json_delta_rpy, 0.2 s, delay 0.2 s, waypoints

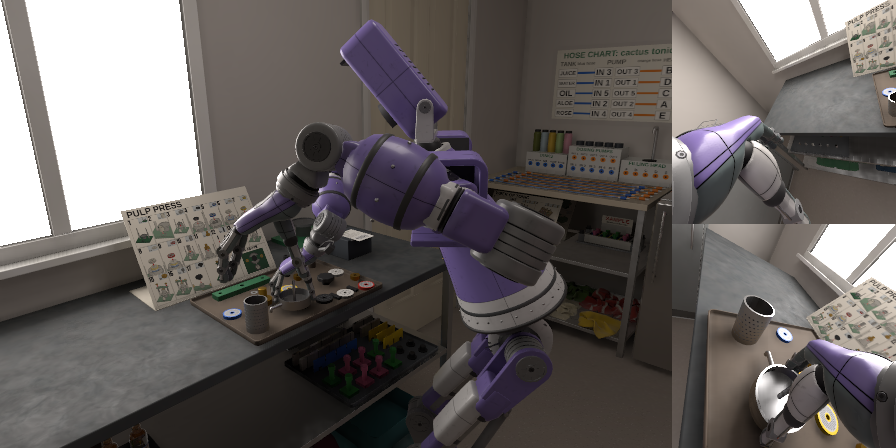R 434 -41 38, 0 0 -100, 98 20 0, 85, tips 15 -3 126, 21 98 126, 4 96 126, -12 94 121. L 329 452 321, 0 0 -100, -100 -9 0, 96, tips 15 12 123, 21 -106 124, 4 -106 125, -13 -107 122. Base. Camera 80 1129 611, 19 -94 -29, -98 -18 -3

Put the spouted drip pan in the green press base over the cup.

{"right": {"position": {"x": -0.3, "y": 1.1, "z": 41.4}, "rotation": {"roll": -0.1, "pitch": 0.0, "yaw": -0.7}, "grip": 0.73, "thumb": {"thumb_x": -1.0, "thumb_y": 20.0, "thumb_z": 2.0}, "index": {"index_x": -0.7, "index_y": -11.1, "index_z": 2.0}, "middle": {"middle_x": 0.5, "middle_y": -10.0, "middle_z": -0.2}, "ring": {"ring_x": 0.0, "ring_y": 0.2, "ring_z": 0.0}}, "left": {"position": {"x": -0.4, "y": 0.0, "z": 0.1}}, "base": {"forward": -0.6, "left": 0.4, "turn_left": 0.0}}
